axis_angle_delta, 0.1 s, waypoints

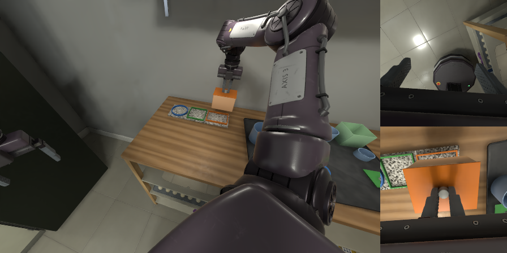R 455 -622 216, 0 0 -100, -87 -50 0, 16. L 586 181 185, 0 0 -100, 0 -100 0, 110. Base. Head -42 44. Camera 117 -56 554, 53 -48 -70, -67 -74 0

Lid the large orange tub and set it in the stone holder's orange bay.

right position: 0.1 0.0 0.2; rotation: 0.05 -0.03 1.00 0.8; gripper: 0.0
left position: 0.1 0.0 -0.1
base: -0.2 0.1 1.2
head: 0.2 0.0
